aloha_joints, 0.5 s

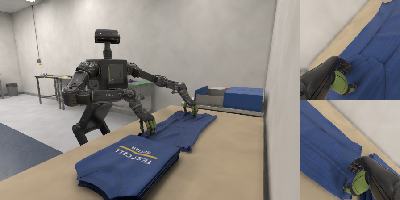R joints 55 51 -66 102 41 -65 50, 537 -230 839, -1 0 -100, 100 6 -1, 42, tips 15 18 124, 21 75 125, 4 75 125, -13 76 121, -28 78 109. L joints 59 41 -65 80 55 -54 20, 610 224 832, 0 0 -100, -96 30 0, 38, tips 15 -20 124, 21 -73 126, 4 -73 125, -13 -74 121, -28 -76 109. Torso joints 403. Base. Camera 1027 -967 1202, -53 82 -21, 84 54 0
[1.027, 0.724, -1.127, 1.394, 0.964, -0.943, 0.350, 0.39, 0.015, -0.020, 0.124, 0.021, -0.073, 0.126, 0.004, -0.073, 0.125, -0.013, -0.074, 0.121, -0.028, -0.076, 0.109, 0.957, 0.883, -1.155, 1.783, 0.720, -1.127, 0.868, 0.44, 0.015, 0.018, 0.124, 0.021, 0.075, 0.125, 0.004, 0.075, 0.125, -0.013, 0.076, 0.121, -0.028, 0.078, 0.109, 0.403, 0.000, 0.000, 0.000]

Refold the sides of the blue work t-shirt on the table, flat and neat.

[1.016, 0.719, -1.129, 1.383, 0.958, -0.929, 0.347, 0.40, 0.015, -0.020, 0.124, 0.021, -0.073, 0.126, 0.004, -0.074, 0.125, -0.013, -0.074, 0.121, -0.028, -0.076, 0.109, 0.936, 0.877, -1.160, 1.768, 0.700, -1.104, 0.872, 0.44, 0.015, 0.018, 0.124, 0.021, 0.076, 0.125, 0.004, 0.075, 0.125, -0.013, 0.076, 0.121, -0.028, 0.078, 0.109, 0.403, 0.000, 0.000, 0.000]
